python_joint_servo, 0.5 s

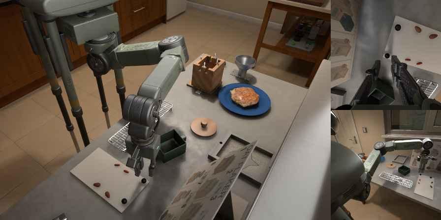R joints -24 110 88 87 70 93 -1, 738 -203 70, 0 0 -100, -89 -46 0, 27. Torso joints 590. Base. Camera 1089 -464 711, -53 52 -67, 69 72 1
arm.servo_j([-0.416, 1.922, 1.532, 1.511, 1.224, 1.626, -0.014])
arm.gripper.move(0.027)
torso.move(0.590)
base.move(0.000, 0.000, 0.000)

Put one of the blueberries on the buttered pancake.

arm.servo_j([-0.421, 1.883, 1.568, 1.559, 1.261, 1.575, -0.042])
